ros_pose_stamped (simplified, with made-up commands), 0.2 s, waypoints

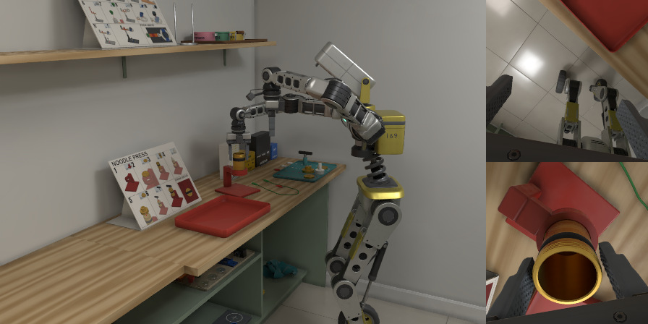R 578 -182 173, 0 0 -100, -99 -17 0, 66. L 428 232 385, 0 0 -100, 0 -100 0, 110. Base. Camera 455 2168 757, 4 -97 -25, -100 -4 -1
right_pose: {position: {x: 0.5775, y: -0.1823, z: 0.1733}, orientation: {x: -0.764, y: 0.645, z: 0.001, w: 0.001}}
right_gripper: {position: 0.0658}
left_pose: {position: {x: 0.4276, y: 0.2322, z: 0.3854}, orientation: {x: 1.000, y: 0.001, z: 0.000, w: 0.000}}
left_gripper: {position: 0.1100}
base: {forward: 0.0000, left: 0.0000, turn_left: 0.000}

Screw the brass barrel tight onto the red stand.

right_pose: {position: {x: 0.5775, y: -0.1825, z: 0.1730}, orientation: {x: -0.880, y: 0.474, z: 0.001, w: 0.000}}
left_pose: {position: {x: 0.4276, y: 0.2320, z: 0.3855}, orientation: {x: 1.000, y: 0.001, z: 0.000, w: 0.000}}
